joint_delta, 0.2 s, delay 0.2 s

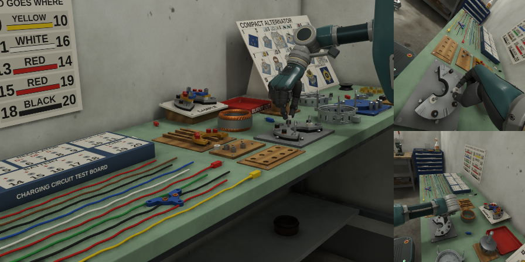R joints 68 67 -78 82 119 -70 -77, 511 -305 53, -1 0 -100, 12 99 0, 5, tips 16 32 124, 16 59 125, 7 45 63, -10 42 56, -22 41 51. Torso joints 710. Base. Camera -178 815 368, 66 -71 -27, -74 -67 -4

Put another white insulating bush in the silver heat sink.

R491496499496499508493495t501512497i502488496m500500500r500500501l500500500 B500500500
